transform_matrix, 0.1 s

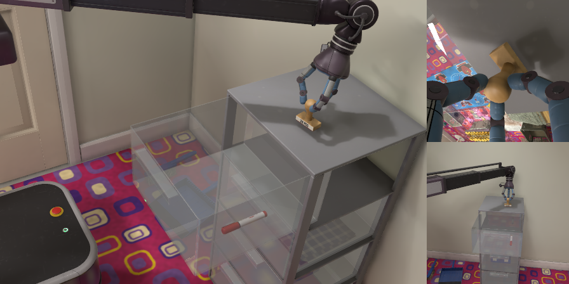R 748 -551 298, -34 0 -94, 47 -86 -17, 26, tips 0 -21 146, 19 10 146, -18 10 145. Camera -43 -1296 1031, 43 64 -64, 86 -51 7
matrix: 0.811 0.473 -0.344 0.748 0.504 -0.864 0.000 -0.551 -0.297 -0.174 -0.939 0.298; gripper: 0.026; thumb: 0.000 -0.021 0.146; index: 0.019 0.010 0.146; middle: -0.018 0.010 0.145

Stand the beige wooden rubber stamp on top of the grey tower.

matrix: 0.812 0.474 -0.341 0.752 0.504 -0.864 0.000 -0.551 -0.295 -0.172 -0.940 0.298; gripper: 0.011; thumb: 0.000 -0.014 0.143; index: 0.010 0.004 0.141; middle: -0.012 0.006 0.143
